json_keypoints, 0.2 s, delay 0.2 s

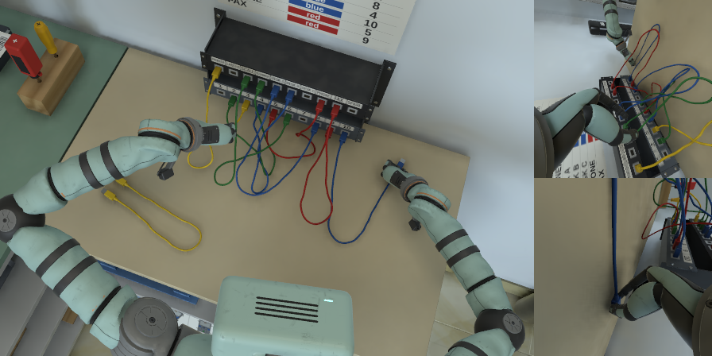R 705 -141 12, 73 -14 -67, 19 98 0, 5, tips 13 26 105, 13 51 106, 5 37 62. L 533 265 243, 63 22 -74, -33 94 0, 14, tips 13 -21 105, 13 -58 106, 6 -36 62. Base. Camera 21 11 1219, 41 11 -91, 33 -94 3
{"right": {"points": [617.2, -124.3, 91.7, 702.5, -153.7, 11.5, 707.3, -129.1, 11.6], "thumb": [12.9, 26.3, 104.8], "index": [13.3, 51.0, 105.9], "middle": [5.4, 36.7, 62.0]}, "left": {"points": [457.6, 238.0, 332.2, 527.6, 280.4, 242.9, 538.9, 248.7, 243.0], "thumb": [13.0, -20.7, 104.7], "index": [12.8, -57.6, 105.6], "middle": [5.6, -36.4, 61.6]}, "base": [0.0, 0.0, 0.000]}

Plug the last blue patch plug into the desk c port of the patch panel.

{"right": {"points": [596.1, -114.4, 144.4, 682.0, -141.0, 64.3, 685.7, -121.4, 64.3], "thumb": [13.9, 37.3, 100.8], "index": [15.5, 38.9, 100.9], "middle": [5.4, 36.8, 58.3]}, "left": {"points": [457.8, 237.9, 332.2, 527.7, 280.2, 242.8, 539.0, 248.5, 242.9], "thumb": [13.5, -21.2, 105.0], "index": [13.1, -56.6, 105.5], "middle": [5.6, -36.2, 61.1]}}
